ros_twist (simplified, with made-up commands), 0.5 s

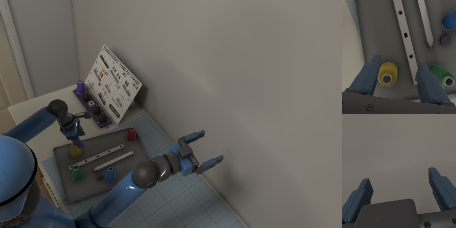R 614 -309 519, 98 -17 9, -17 -99 0, 94. L 395 189 138, 29 -16 -94, -49 -87 0, 59. Base. Camera 111 -554 1198, 52 45 -73, 77 -62 17

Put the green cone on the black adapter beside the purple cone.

right_twist: {linear: {x: 0.000, y: 0.000, z: 0.000}, angular: {x: 0.00, y: 0.00, z: 0.00}}
right_gripper: {position: 0.094}
left_twist: {linear: {x: -0.155, y: -0.127, z: -0.045}, angular: {x: -0.01, y: -0.05, z: -0.40}}
left_gripper: {position: 0.059}
cmd_vel: {linear: {x: 0.000, y: 0.000}, angular: {z: 0.000}}
